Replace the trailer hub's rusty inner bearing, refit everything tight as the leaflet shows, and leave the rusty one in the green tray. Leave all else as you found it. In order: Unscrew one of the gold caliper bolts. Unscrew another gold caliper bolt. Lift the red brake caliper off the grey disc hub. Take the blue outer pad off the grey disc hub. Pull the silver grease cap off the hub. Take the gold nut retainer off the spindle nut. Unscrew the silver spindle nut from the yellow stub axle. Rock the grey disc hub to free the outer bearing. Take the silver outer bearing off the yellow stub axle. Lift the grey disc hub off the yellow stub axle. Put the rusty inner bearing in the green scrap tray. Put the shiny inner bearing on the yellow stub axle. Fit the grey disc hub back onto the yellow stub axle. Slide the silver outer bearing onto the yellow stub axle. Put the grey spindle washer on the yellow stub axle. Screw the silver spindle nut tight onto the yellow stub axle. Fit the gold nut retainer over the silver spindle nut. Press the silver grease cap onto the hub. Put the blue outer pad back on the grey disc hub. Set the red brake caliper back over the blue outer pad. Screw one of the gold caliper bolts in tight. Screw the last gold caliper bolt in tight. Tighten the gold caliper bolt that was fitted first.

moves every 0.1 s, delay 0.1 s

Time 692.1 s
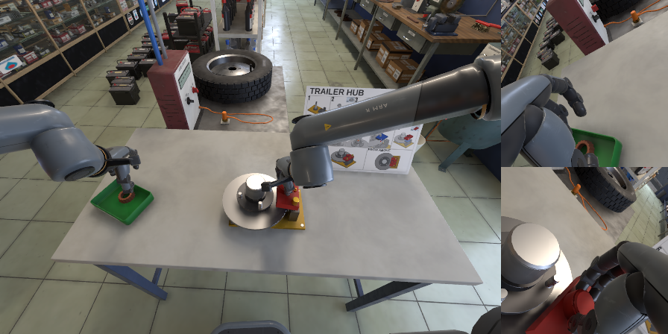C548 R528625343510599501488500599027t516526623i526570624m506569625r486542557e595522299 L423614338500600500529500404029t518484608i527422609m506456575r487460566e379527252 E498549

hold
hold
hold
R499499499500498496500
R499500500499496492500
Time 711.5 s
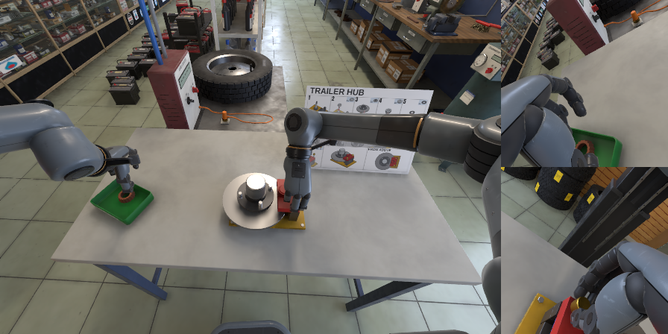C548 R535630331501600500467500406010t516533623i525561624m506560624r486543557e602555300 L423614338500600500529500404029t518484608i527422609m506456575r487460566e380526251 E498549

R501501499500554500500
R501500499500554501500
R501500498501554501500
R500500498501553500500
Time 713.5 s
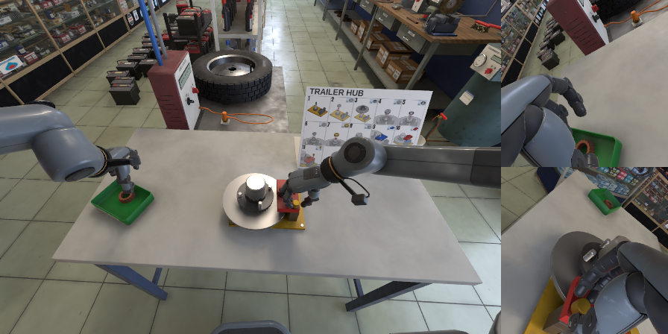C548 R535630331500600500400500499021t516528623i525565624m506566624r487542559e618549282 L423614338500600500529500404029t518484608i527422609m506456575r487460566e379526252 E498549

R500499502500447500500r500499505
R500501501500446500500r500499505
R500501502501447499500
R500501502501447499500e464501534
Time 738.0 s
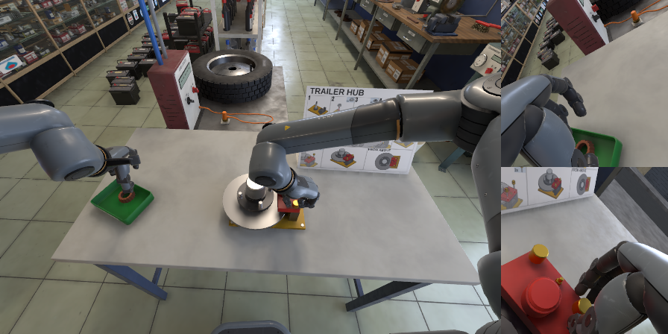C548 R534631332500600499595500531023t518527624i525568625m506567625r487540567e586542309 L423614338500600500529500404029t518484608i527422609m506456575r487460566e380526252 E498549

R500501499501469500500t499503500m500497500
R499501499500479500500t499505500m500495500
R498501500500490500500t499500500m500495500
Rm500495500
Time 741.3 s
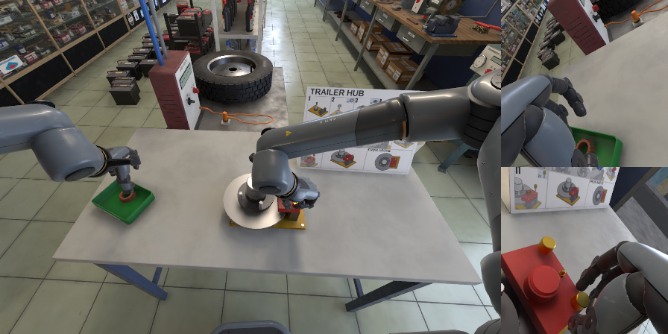C548 R534630332501600500593500536024t517526623i526572625m506561620r487540564e587541311 L423614339501600500529500404029t518484608i527422609m506456575r487460566e380527253 E498549

Rt500501500i500495500m500527506
Rm500493501r500500501
Rt501507499i500498499m500492499
Rt504530490i499487496m500486496r500500498
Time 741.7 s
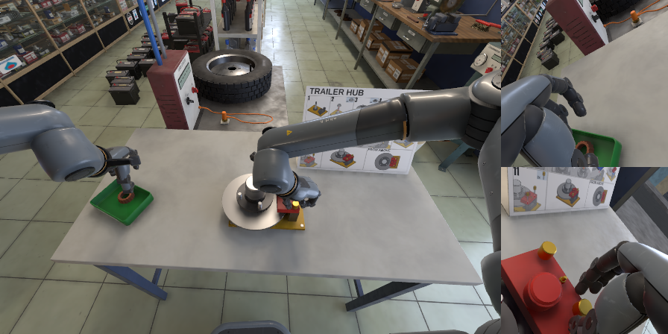C548 R534631332500600500593500536028t516528623i525568625m506577625r487540566e586541309 L423614338500600500529500404029t518484608i527422609m506456575r487460566e379526252 E498549

R500496499t507544477i498477491m500482492r500500497
R501489501t505534484i498479493m500488496r500500497
R502484502501493500500t504535483i498473491m500492498r500500497
R504484502501481500500t503531485i499484495m500495499r500500497
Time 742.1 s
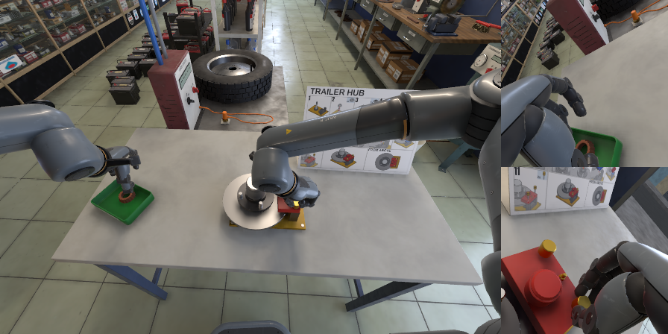C548 R534628332500600500592500539000t518549617i524557621m506564620r487540563e588539308 L423614338501600500529500404029t518484608i527422609m506456575r487460566e380526251 E498549

R503495497500478500500t502507496i500495498m500498500r500500497
R501504498500485500500t500474508i501509502m500505505r500500505
R499509500500493500500
R499508501
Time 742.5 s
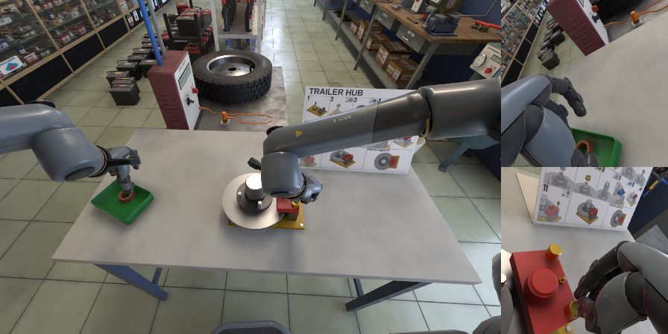C548 R534628332500600500580500559012t517536621i525564624m506566624r487540565e590537307 L423614338500600500529500404029t518484608i527422609m506456575r487460566e379527252 E498549

Rt500490503
Rt500496501
Rt500499500
hold
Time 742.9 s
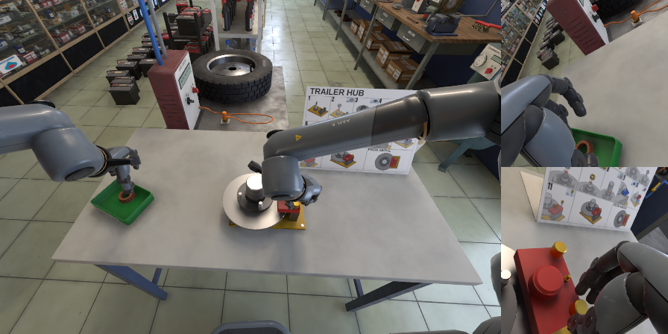C548 R534629332501600500580500560023t517526624i525567624m506566625r487540567e590537307 L423614338500600500529500404029t518484608i527422609m506456575r487460566e379526252 E498549

R500497500
R500498500500499501500
R500504500
R500509500500500500500
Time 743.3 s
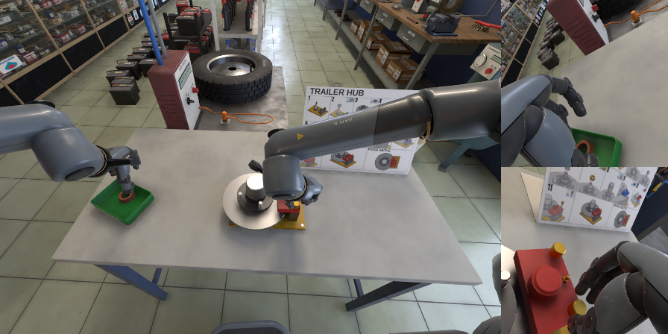C548 R535629332500600500580500560023t517527623i525567624m506566625r487540567e591537306 L423614338500600500529500404029t518484608i527422609m506456575r487460566e380526252 E498549

R500506500
hold
hold
Rt500504500i500498500m500496500
Rt500505500i500497500m500495500
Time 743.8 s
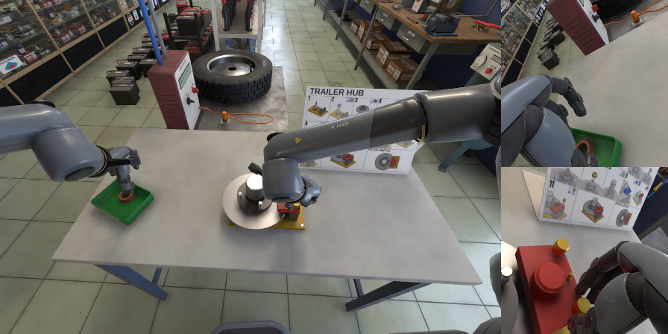C548 R534631332500600500580500560023t517527623i525567624m506566625r487540567e590538307 L423614338500600500529500404029t518484608i527422609m506456575r487460566e380526252 E498549

Ri500497500m500495500
Rt500502500i500497500m500495500
Rt500499500i500497500m500495500
Ri500497501m500500499
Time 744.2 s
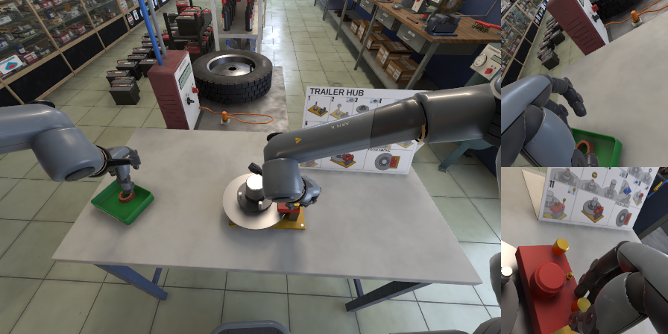C548 R534631332500600500580500560015t517529624i525562624m506560625r487540567e590538307 L423614338500600500529500404029t518484608i527422609m506456575r487460566e380526252 E498549

Ri500496501
Ri500495500m500501500
Ri500495500
Rt501507498i500496498m500498499
Rt501515496i499493497m500494497r500500497
Rt502519494i499490496m500492496
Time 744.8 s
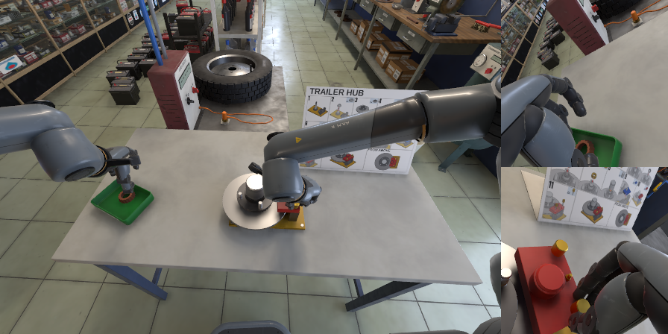C548 R534631332500600500580500560013t517530623i525559625m506560624r487540566e590538307 L423614338500600500529500404029t518484608i527422609m506456575r487460566e379526252 E498549

Rt501513496i499492497m500495498r500500497
Rr500500497
Rm500495498r500500497
Rt501513496i499491497r500500497
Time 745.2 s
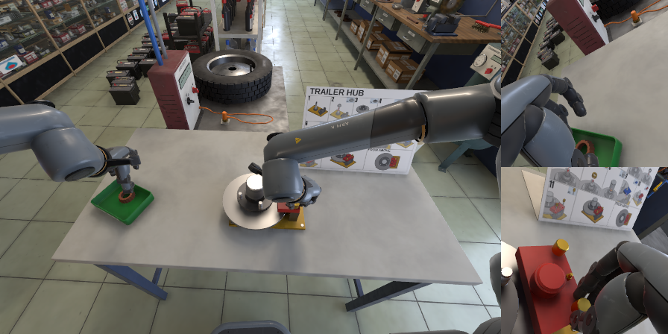C548 R534631332500600500580500560012t517531623i525559625m506560624r487541562e590538307 L423614338500600500529500404029t518484608i527422609m506456575r487460566e380526252 E498549

Rt502514496m500494498r500500497
Rt502521493i499488495m500491496
Rt505535484i498480492m500484492r500501498
Rt507545474i498474487m500479488
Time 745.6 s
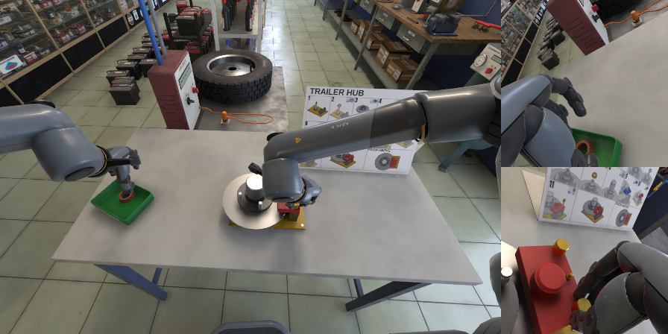C548 R534631332500600500580500560010t517532623i525559624m506559624r487541558e590538307 L423614338500600500529500404029t518484608i527422609m506456575r487460566e380526252 E498549

Rt507546473m500478488r500501499
Rt508547471i498473486m500477486r500501499
Rt509549467i498471484m500474484r500501499
Rt510550466i498470484
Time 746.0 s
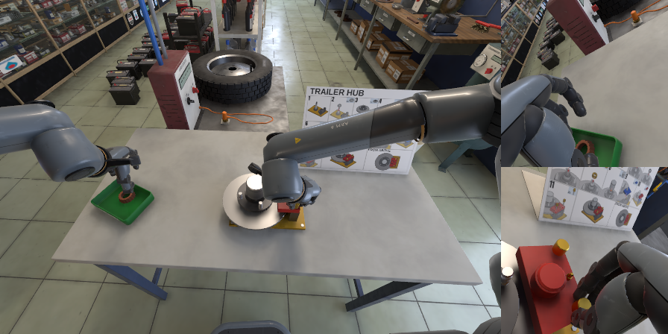C548 R534631332500600500580500560009t516533623i525558624m506560624r487542557e590538307 L423614338500600500529500404029t518484608i527422609m506456575r487460566e380526252 E498549

R501500499500505500500
R501500500500519500500
R501501500500526500500
R501500500500517501500
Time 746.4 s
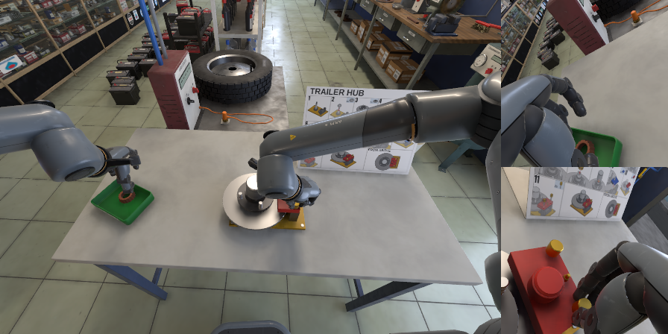C548 R534631332501600500592499540009t514533623i524557624m506560624r486543557e587541309 L423614338500600500529500404029t518484608i527422609m506456575r487460566e380526252 E498549

R501500499500506501500
hold
hold
R501500499499513500500
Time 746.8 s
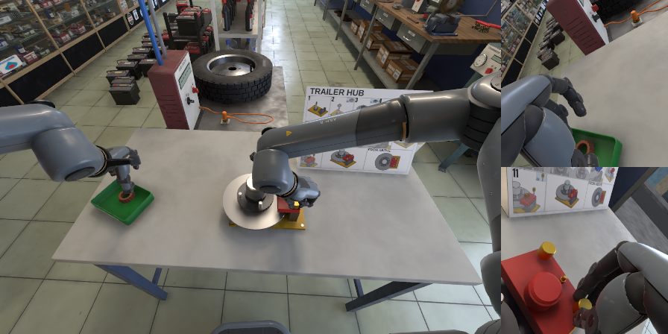C548 R534631332500600501594499535009t513533622i524557624m506560624r486543557e587542309 L423614338500600500529500404029t518484608i527422609m506456575r487460566e380526252 E498549

R501501499499525500500
R501500499500519500500t514550466m500473483
hold
R501500499500501501500
